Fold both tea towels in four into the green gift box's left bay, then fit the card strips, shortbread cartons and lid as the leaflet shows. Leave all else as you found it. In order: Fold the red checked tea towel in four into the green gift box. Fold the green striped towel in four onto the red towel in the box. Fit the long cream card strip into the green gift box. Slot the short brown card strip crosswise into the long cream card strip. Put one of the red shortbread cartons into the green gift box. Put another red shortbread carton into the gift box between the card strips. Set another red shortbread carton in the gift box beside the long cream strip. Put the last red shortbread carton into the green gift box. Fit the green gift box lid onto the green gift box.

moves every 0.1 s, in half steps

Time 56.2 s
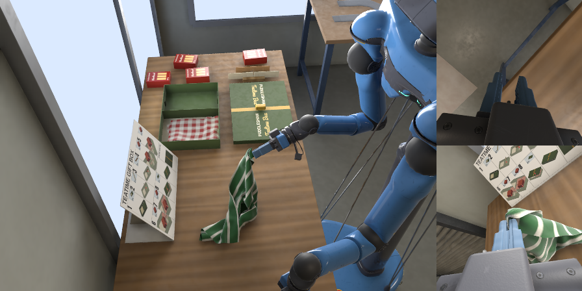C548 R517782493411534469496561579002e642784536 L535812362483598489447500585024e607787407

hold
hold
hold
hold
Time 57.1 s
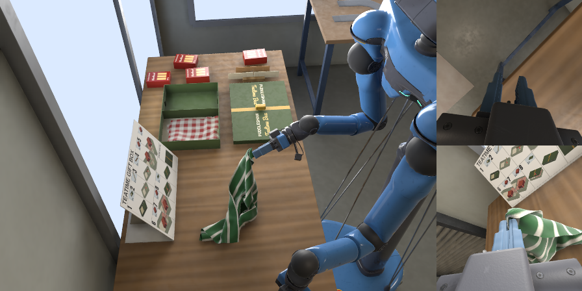C548 R517782492411533469496561579002e642784537 L533812366483598489441499581024e607787408

L459502571507462497500
L451502586509454497511
L450504592508452501500
L450504592508452503504
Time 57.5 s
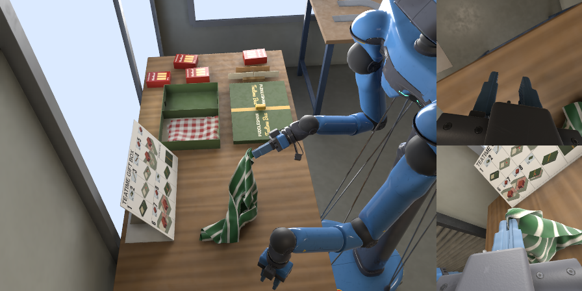C548 R517782493411533469496561579002e642784537 L523813385488599489417496556039e602786411

L450502592510450501500
L450502592510450499504
L448502591510452499500
L448504591512452498504
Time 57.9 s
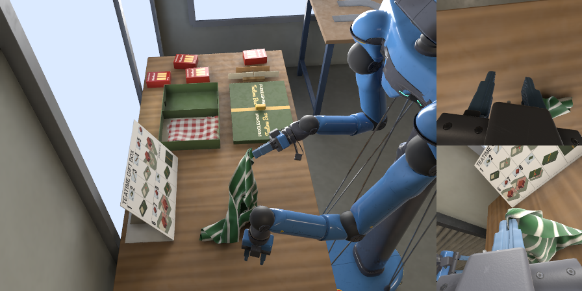C548 R517782493411533469496561579002e642784537 L512814405493599493402494521047e592784415

L448504593513450494500
L448504593511452492503
L448512589509456493500
L451524586507462497500
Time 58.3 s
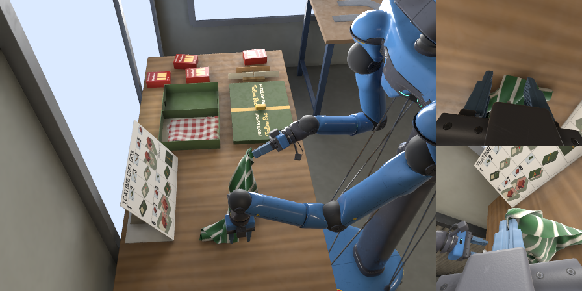C548 R517782493411533469496561579002e642784537 L500817426500600498401500485050e579777421

L456544578504476499500
L462560567504490501500
L470558550
L479544533
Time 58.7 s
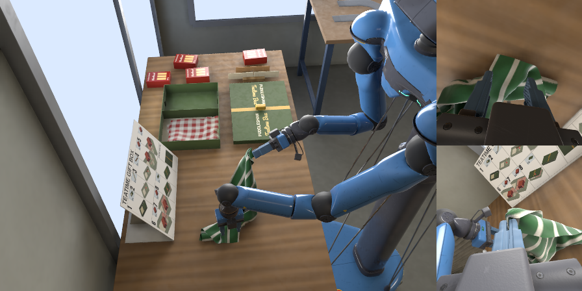C548 R517782493411533469496561579002e642784537 L493828439501600500403501478050e572772427

L489524517
hold
hold
hold
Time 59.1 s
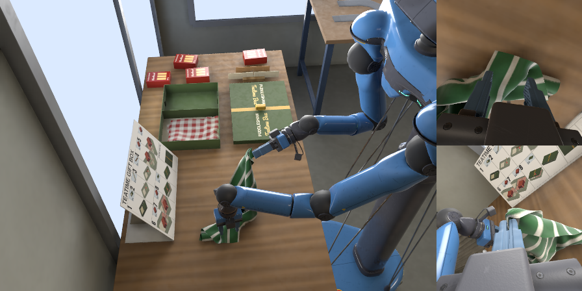C548 R517782493411533469496561579002e642784537 L492830440500600500402500478050e571771428

hold
L504520486500500500494
L508540475500502500500
L508544475
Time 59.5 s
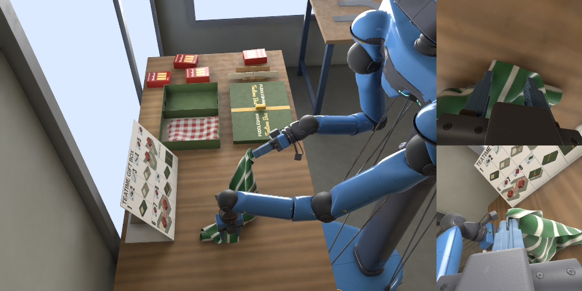C548 R517782493411533469496561579002e642784537 L493836437500600500402500479045e572772426

L507538479500502502500
L506532487
L503528494
L500524500
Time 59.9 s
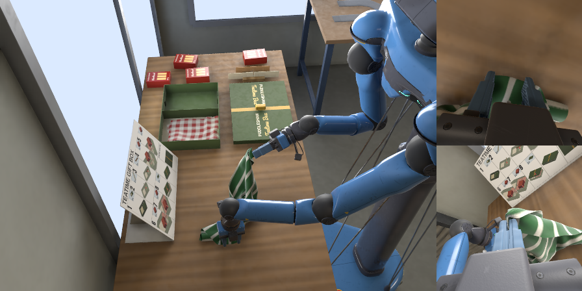C548 R517782493411533469496561579002e642784537 L494843435500600500402500479044e573773425

L500522500
L500512500
L502508500500500500490
L500508500500500500490
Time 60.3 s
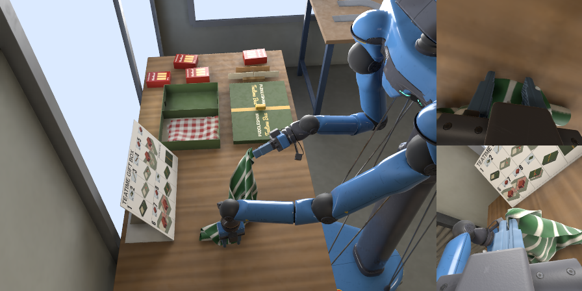C548 R518782493411533469496561579002e642784537 L494845435499600500402499479044e572772425

L500508500500500500490
hold
L502508500498500500490
L502508498498500500490
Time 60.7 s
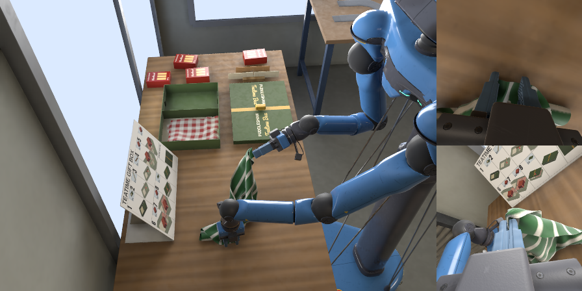C548 R518782493411533469496561579002e642784537 L493844435499600500402499480026e572772425

L502508498500500500490
L502508498500500500490
L502508498500500498490
L502508500498500498493
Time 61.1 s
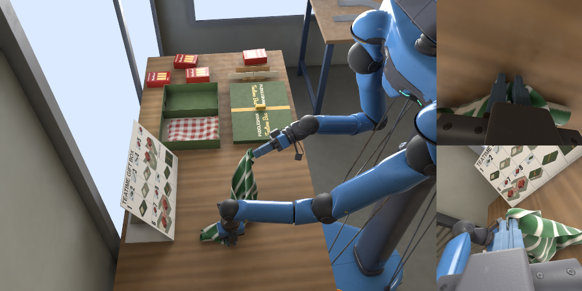C548 R518782493411533469496561579002e642784537 L493845435500600500402500480013e572772425

L502508500498500500493
hold
hold
hold
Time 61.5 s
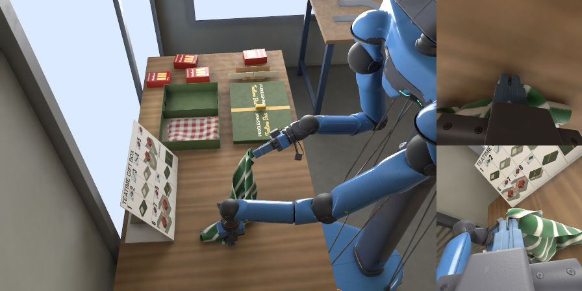C548 R518782493411533469496561579002e642784537 L494844435499600500402499480005e572772425

hold
L502508498500500498490
hold
hold
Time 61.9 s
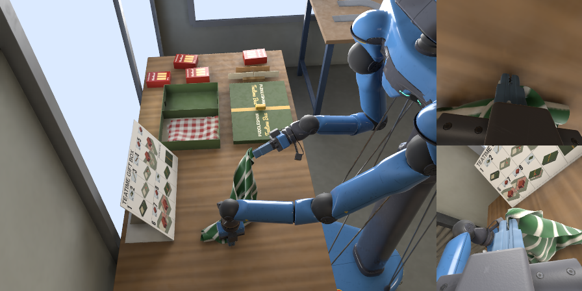C548 R518782493411533469496561579002e642784537 L494844435500600500402500480003e572772425

hold
hold
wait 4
R490492501 L491484493
R481482503 L480458485
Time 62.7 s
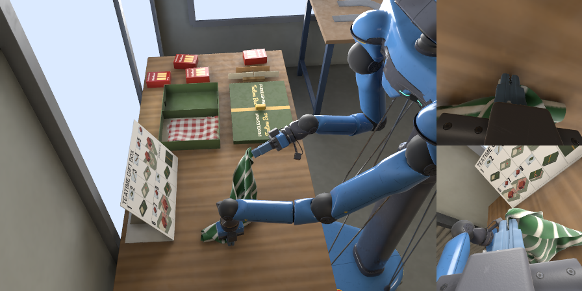C548 R516781493411533469496561579002e642784536 L492842434500600500402500480003e571772425

R477476505 L470432481
R475472504 L469420479
R473470506504498501500 L467416477500500502500
R471472508508494499500 L463416476497502504500
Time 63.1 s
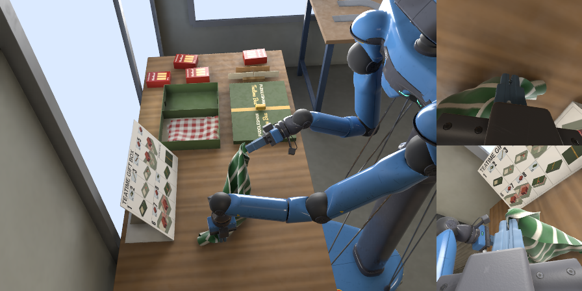C548 R510775494411534469495560580002e634787532 L485824429499600500402499480003e566768423

R469472507516492500500 L459418474497506506500
R467474507522488501500 L456420471497508508500
R464476509530484500500 L450424468494510511500
R462476509538480502500 L446426466494514513500
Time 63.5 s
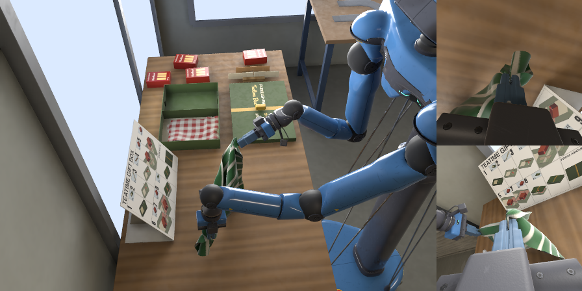C548 R503769496415540467485543589002e621789527 L474807422491600497401491487003e559761422

R460476508544478503500 L446428466493516517500
R460476510548476501500 L445430463491516519500
R462476511548474501500 L445430463491516519500
R462478511548474501500 L442428465493518517500
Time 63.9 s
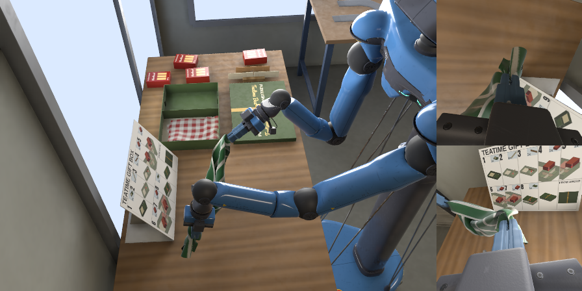C548 R494764498421551467467509594002e601789524 L462791415477597493403477501003e554755419

R460476512548474501500 L442428465493518519500
R460476512548474503500 L443428463491516519500
R460476512550474503500 L445430463491516519500
R460476512550474501500 L444428465493518519500
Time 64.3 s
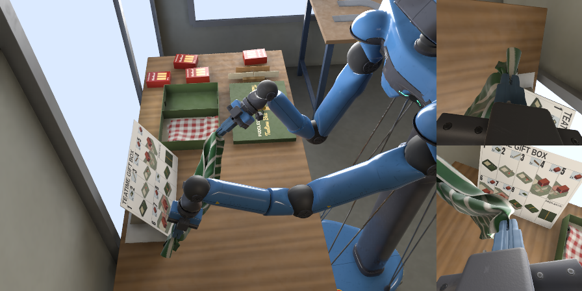C548 R484759501426561473449474582002e582785522 L449775407463593491408465515003e548746416

R460476512548474501500 L444428465493518519500
R460474512548474503500 L444426465491516519500
R459474514548476503500 L444426465491516519500
R461476514548476503500 L446430468493516519500
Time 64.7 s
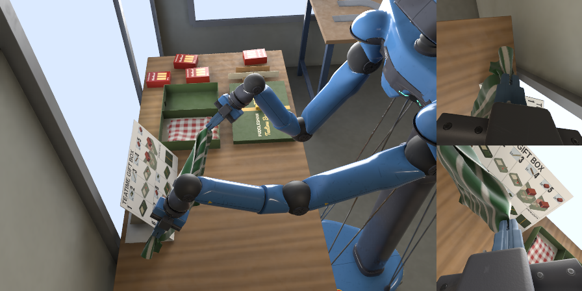C548 R475754504429569483436447555002e566778520 L436759399450586492416454529003e542735411

R468478511540478502500 L455440473494514515500
R476482509530484502500 L469454479496510512500
R487490506516492502500 L483474489497506508500
hold
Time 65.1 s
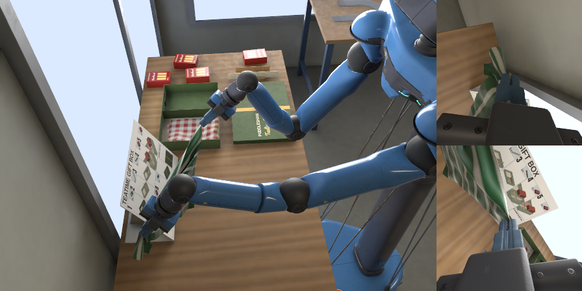C548 R471751505430571489431438538002e559774518 L430751395443582493422449536003e540727408

L500498500
hold
hold
hold
